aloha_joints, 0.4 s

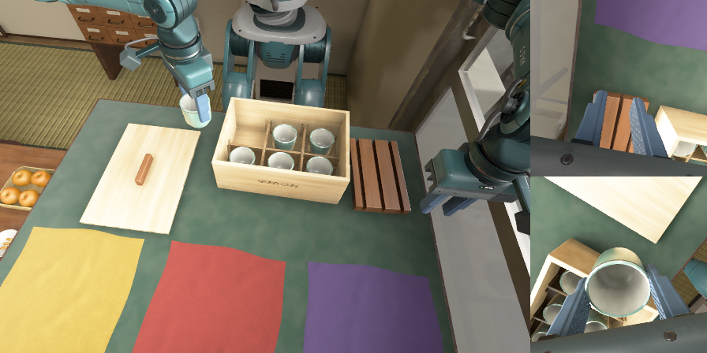R joints 90 38 -85 109 -88 96 -62, 421 -128 917, 0 -1 -100, -73 -68 0, 56. L joints 96 39 -94 59 -86 92 -160, 592 324 923, 0 0 -100, 0 -100 0, 26. Torso joints 317. Base. Camera 828 56 1342, -52 -5 -85, -12 99 2
[1.673, 0.677, -1.635, 1.027, -1.503, 1.608, -2.796, 0.24, 1.579, 0.662, -1.476, 1.908, -1.534, 1.668, -1.075, 0.51, 0.317, 0.000, 0.000, 0.000]

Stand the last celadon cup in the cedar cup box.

[1.673, 0.678, -1.635, 1.028, -1.503, 1.608, -2.796, 0.24, 1.582, 0.565, -1.472, 1.935, -1.525, 1.670, -0.949, 0.42, 0.317, 0.000, 0.000, 0.000]
